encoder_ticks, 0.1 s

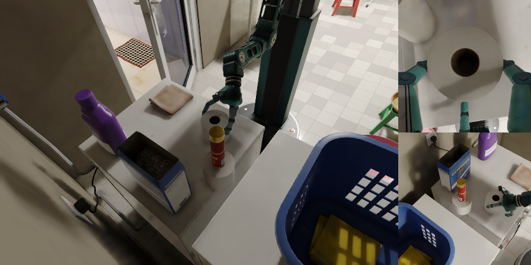R joints -3 11 97 30 -58 118, 581 61 62, 45 -6 -89, -56 -80 -23, 125, tips 0 -70 152, 62 36 152, -61 35 152. Torso joints 749. Camera 1070 430 782, -43 -44 -79, -63 77 -9
2013,2171,3150,2389,1389,3388,125,0,-70,152,62,36,152,-61,35,152,749

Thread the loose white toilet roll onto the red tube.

2013,2171,3150,2390,1389,3388,112,0,-69,153,56,32,153,-54,32,153,749
